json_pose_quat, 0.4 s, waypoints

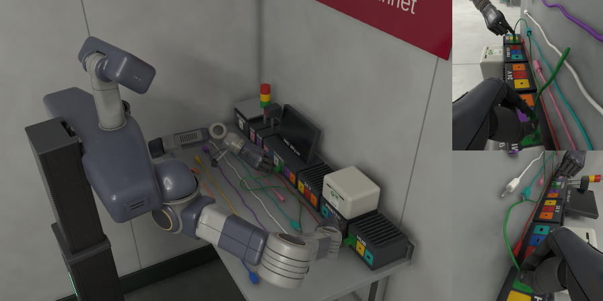R 548 -300 50, 69 -12 -71, 15 99 -2, 0, tips 15 38 125, 17 52 126, 6 43 69, -10 41 61, -21 40 55. L 597 113 46, 74 -20 -64, 15 98 -14, 0, tips 15 -39 124, 15 -61 128, 6 -44 68, -10 -41 61, -21 -40 55. Base. Camera -231 -988 1091, 42 71 -57, 85 -53 -5
{"right": {"position": [0.548, -0.300, 0.050], "rotation": [0.378, 0.066, 0.923, -0.036], "gripper": 0.000, "thumb": [0.015, 0.038, 0.125], "index": [0.017, 0.052, 0.126], "middle": [0.006, 0.043, 0.069], "ring": [-0.010, 0.041, 0.061], "little": [-0.021, 0.040, 0.055]}, "left": {"position": [0.597, 0.113, 0.046], "rotation": [0.414, 0.040, 0.904, -0.094], "gripper": 0.000, "thumb": [0.015, -0.039, 0.124], "index": [0.015, -0.061, 0.128], "middle": [0.006, -0.044, 0.068], "ring": [-0.010, -0.041, 0.061], "little": [-0.021, -0.040, 0.055]}, "base": [0.000, 0.000, 0.000]}

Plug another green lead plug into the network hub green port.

{"right": {"position": [0.541, -0.298, 0.055], "rotation": [0.377, 0.065, 0.923, -0.036], "thumb": [0.016, 0.045, 0.123], "index": [0.018, 0.047, 0.124]}, "left": {"position": [0.600, 0.119, 0.045], "rotation": [0.417, 0.034, 0.904, -0.089], "thumb": [0.015, -0.044, 0.123], "index": [0.017, -0.047, 0.124], "ring": [-0.010, -0.041, 0.062], "little": [-0.021, -0.039, 0.056]}, "base": [-0.001, 0.000, 0.000]}
